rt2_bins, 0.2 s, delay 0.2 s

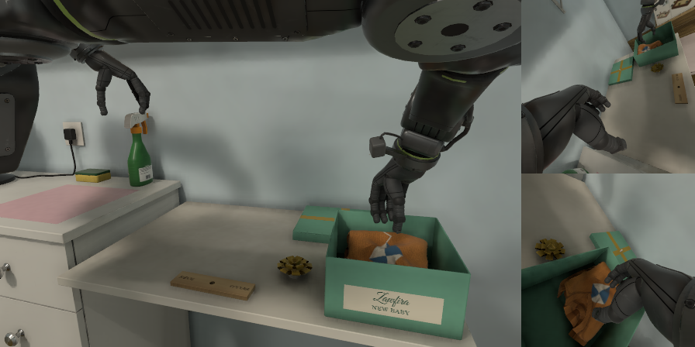R 491 -435 121, -9 -6 -99, 80 59 -11, 46, tips 12 10 104, 18 68 105, 3 68 105, -11 69 103, -23 71 92. L 382 72 312, 0 0 -100, -80 61 0, 59, tips 12 -3 105, 18 -75 106, 3 -75 105, -11 -76 103, -23 -77 91. Base. Camera -58 -512 326, 84 50 -22, 50 -86 -2

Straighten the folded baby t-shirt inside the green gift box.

0 126 128 126 131 126 153 83 128 126 128 128 129 128 128 129 128 128 130 128 128 130 127 128 128 128 128 128 128 67 128 128 128 128 128 128 128 128 128 128 128 128 128 128 128 128 128 128
